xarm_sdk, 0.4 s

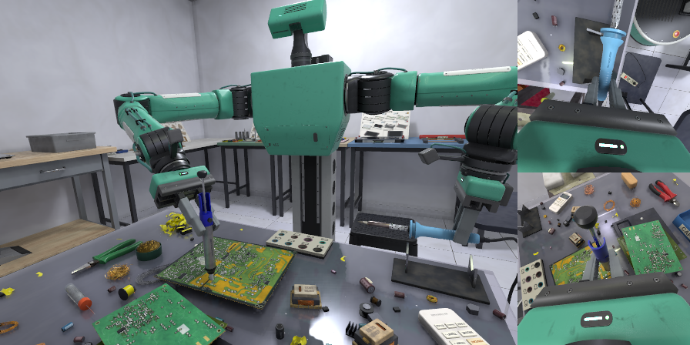R 671 6 147, 28 72 -64, 94 -35 1, 20. L 430 426 89, -2 -16 -99, -100 7 1, 20. Base. Camera 1018 289 333, -88 -44 -21, -43 90 -5
right.set_servo_cartesian([670.7, 6.2, 147.1, 179.3, -50.0, 69.8])
right.set_gripper_position(151)
left.set_servo_cartesian([430.1, 426.2, 89.2, 179.6, -9.4, -93.9])
left.set_gripper_position(151)
base.move(0.0, 0.0, 0.0)

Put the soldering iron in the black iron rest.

right.set_servo_cartesian([671.1, 6.4, 146.7, 179.5, -50.1, 69.7])
right.set_gripper_position(0)
left.set_servo_cartesian([446.9, 426.4, 46.5, 179.5, -8.9, -94.1])
left.set_gripper_position(0)
base.move(0.1, 0.0, 0.0)
